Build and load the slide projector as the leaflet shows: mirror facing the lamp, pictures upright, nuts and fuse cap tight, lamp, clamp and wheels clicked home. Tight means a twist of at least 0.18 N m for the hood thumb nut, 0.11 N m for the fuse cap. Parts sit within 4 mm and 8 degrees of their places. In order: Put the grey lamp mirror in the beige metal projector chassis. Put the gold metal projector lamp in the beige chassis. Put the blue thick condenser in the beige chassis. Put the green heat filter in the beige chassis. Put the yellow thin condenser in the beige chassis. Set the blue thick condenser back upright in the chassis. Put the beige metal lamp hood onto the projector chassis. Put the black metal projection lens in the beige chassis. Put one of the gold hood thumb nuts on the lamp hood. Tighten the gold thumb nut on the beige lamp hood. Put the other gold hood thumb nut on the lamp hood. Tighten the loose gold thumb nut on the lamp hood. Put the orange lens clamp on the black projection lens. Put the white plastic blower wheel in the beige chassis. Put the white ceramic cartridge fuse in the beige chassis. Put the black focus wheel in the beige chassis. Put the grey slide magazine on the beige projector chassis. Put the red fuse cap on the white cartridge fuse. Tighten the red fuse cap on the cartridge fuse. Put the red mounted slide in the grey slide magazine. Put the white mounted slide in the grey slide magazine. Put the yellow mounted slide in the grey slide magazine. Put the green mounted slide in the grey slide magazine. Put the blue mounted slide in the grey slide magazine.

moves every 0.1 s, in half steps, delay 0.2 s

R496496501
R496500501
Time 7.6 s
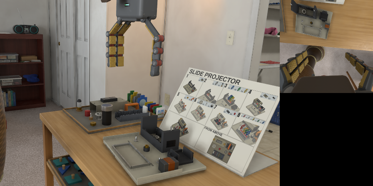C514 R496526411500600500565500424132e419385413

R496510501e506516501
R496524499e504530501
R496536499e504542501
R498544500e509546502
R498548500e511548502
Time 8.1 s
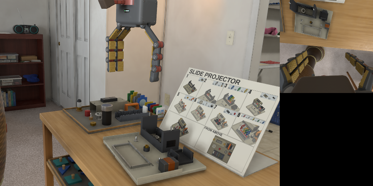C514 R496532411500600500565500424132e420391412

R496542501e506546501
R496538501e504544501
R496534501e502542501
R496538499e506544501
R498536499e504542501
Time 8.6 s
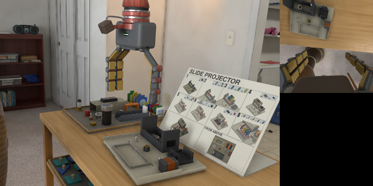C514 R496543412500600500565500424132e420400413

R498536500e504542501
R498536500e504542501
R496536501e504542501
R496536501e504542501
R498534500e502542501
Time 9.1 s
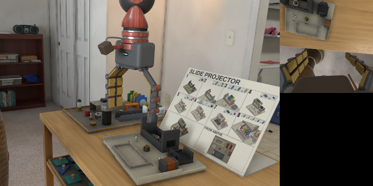C514 R496555411500600500565500424132e420414413

R498532500e502542501
R498524499e498538500
R496514499e498524500
R496502501
hold
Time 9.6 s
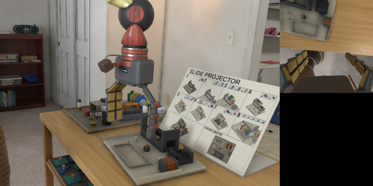C514 R496563411500600500565500424132e419423412

hold
hold
hold
B502501500
B507506500
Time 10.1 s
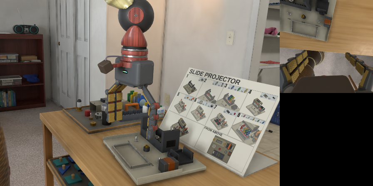C514 R496563412500600500565500424132e419423413

B515513500
B524520500
B530525499
B534528499
B537530500
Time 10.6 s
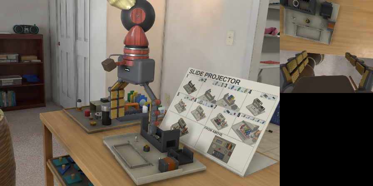C514 R498563424500600500564500424132e421423425

B537530500
B534528499
B530524499
B523519500
B515513500
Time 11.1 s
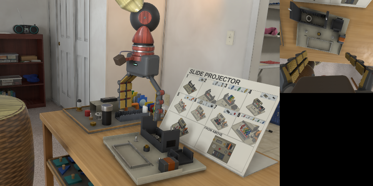C514 R502563447500600500564500423132e426423448

hold
hold
hold
hold
hold
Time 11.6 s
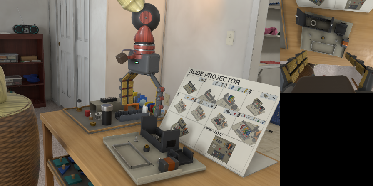C514 R503563451500600500564500423132e426423453

hold
hold
hold
hold
hold
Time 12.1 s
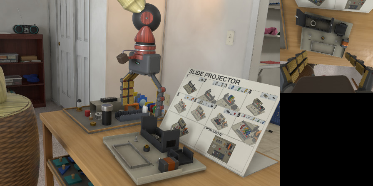C514 R503563452500600500564500423132e427423453

R498488533500500500460
R498482568500502500460
R497490599500502500460
R495504618500502500500
R497512624
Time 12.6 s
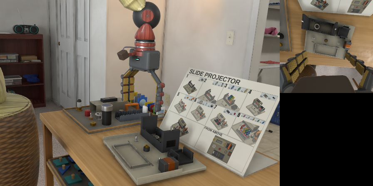C514 R503562465500600500563500423132e426422459

R497512624502502500460
R497510624504504499460
R497510624504504499460
R497510626502502500460
R497512626502502500460
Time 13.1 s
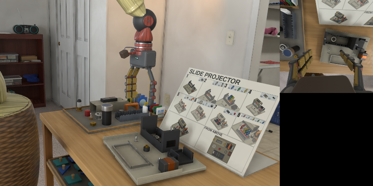C514 R503565499500600499561499421095e429426473

R497510626504504499460
R497510624504504499460
R499510624502504500460
R499510626502504500460
R499512626504502499468
